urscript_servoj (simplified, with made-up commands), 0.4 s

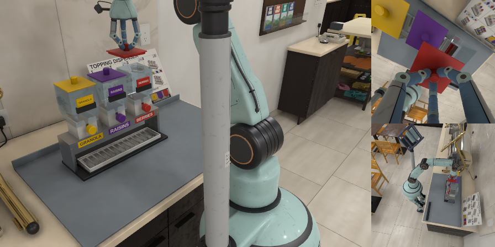R joints 1 21 57 1 96 89, 530 -5 434, 1 1 -100, 1 -100 -1, 15, tips 0 -13 145, 14 9 146, -14 8 145. Torso joints 310. Base. Camera -340 590 698, 61 -63 -49, -71 -70 1
servoj([0.0159, 0.3745, 0.9878, 0.0124, 1.6837, 1.5466])
rq_move(229)
set_thumb([0.000, -0.013, 0.145])
set_index([0.014, 0.009, 0.146])
set_middle([-0.014, 0.008, 0.145])
set_torso([0.310])
set_base([0.000, 0.000, 0.0000])

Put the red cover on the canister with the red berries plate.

servoj([0.1294, 0.5446, 0.8249, 0.0206, 1.6704, 1.4255])
rq_move(215)
set_thumb([0.000, 0.013, 0.128])
set_index([-0.020, -0.011, 0.117])
set_middle([0.019, -0.010, 0.118])
set_base([0.000, 0.000, -0.0001])
